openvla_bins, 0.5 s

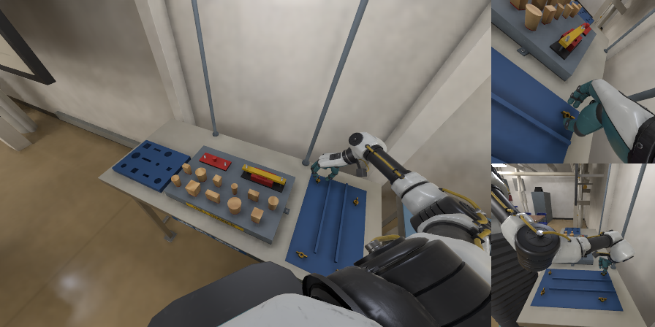R 327 57 799, 1 66 75, -93 -27 25, 29, tips 15 25 124, 24 69 125, 6 69 125, -10 40 66, -22 39 60. Base. Head -23 49. Camera 672, 0 -66 -75

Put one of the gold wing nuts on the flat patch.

129 128 129 128 128 128 78 128 128 128 128 128 128 128 128 128 128 128 128 128 128 128 128 128 128 128 128
